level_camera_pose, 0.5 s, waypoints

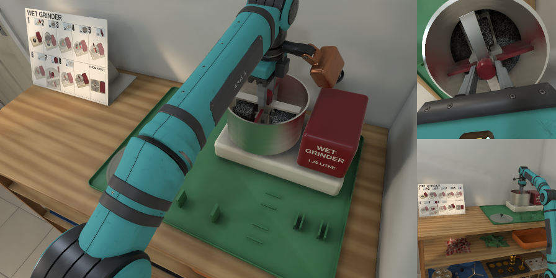R 100 474 551, 0 100 0, 56 0 83, 36. Base. Camera 667, -8 75 66, 99 10 0
R525618388500600500556500583036 B500500500

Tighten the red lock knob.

R525619388500600500598500480000
